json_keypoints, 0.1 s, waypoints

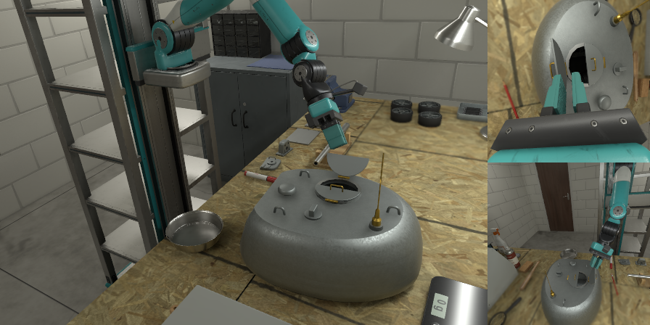R 831 -248 1114, 53 -35 -77, 8 -89 45, 13. Camera 1099 -1082 1529, -48 74 -47, 86 51 -8
{"arm": {"points": [767.4, -206.2, 1207.1, 829.8, -232.9, 1106.8, 832.4, -262.4, 1121.8]}}

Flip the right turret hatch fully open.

{"arm": {"points": [777.9, -274.8, 1201.6, 832.0, -287.7, 1094.0, 834.5, -319.2, 1104.1]}}
